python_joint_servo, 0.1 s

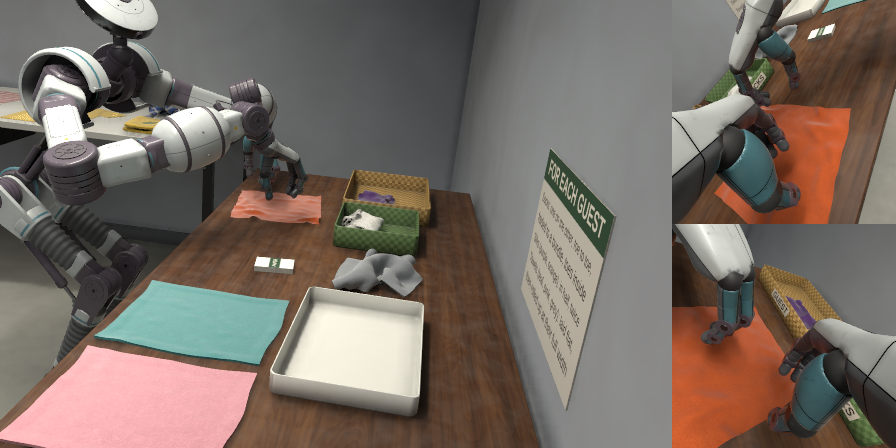R joints 100 58 -57 112 78 -65 5, 736 -195 884, 3 3 -100, 71 70 5, 50, tips 21 23 153, 30 93 154, 6 93 154. L joints 104 30 -64 123 57 -88 45, 632 -64 887, -4 3 -100, -79 61 5, 50, tips 21 -23 153, 30 -93 155, 6 -93 155. Torso joints 291. Base. Camera 1087 -1868 1402, -10 94 -33, 99 14 9
right.servo_j([1.741, 1.012, -0.994, 1.963, 1.366, -1.140, 0.087])
right.gripper.move(0.050)
right.move_thumb(0.021, 0.023, 0.153)
right.move_index(0.030, 0.093, 0.154)
right.move_middle(0.006, 0.093, 0.154)
left.servo_j([1.814, 0.530, -1.114, 2.140, 0.989, -1.537, 0.778])
left.gripper.move(0.050)
left.move_thumb(0.021, -0.023, 0.153)
left.move_index(0.030, -0.093, 0.155)
left.move_middle(0.006, -0.093, 0.155)
torso.move(0.291)
base.move(0.000, 0.000, 0.000)

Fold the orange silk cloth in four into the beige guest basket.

right.servo_j([1.748, 1.012, -1.000, 2.001, 1.278, -1.173, 0.245])
right.move_index(0.030, 0.092, 0.154)
left.servo_j([1.813, 0.550, -1.109, 2.158, 0.935, -1.592, 0.883])
left.move_index(0.030, -0.093, 0.154)
